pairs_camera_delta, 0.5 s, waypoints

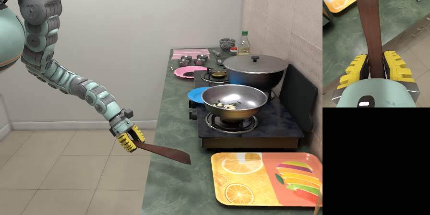R -92 136 1088, 60 80 -1, -53 39 -75, 28. Camera 670, -5 -90 -43

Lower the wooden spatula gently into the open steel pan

position x=+103 y=-154 z=-33 rotation rx=+0.1 ry=-3.5 rz=-1.8 grip=-24
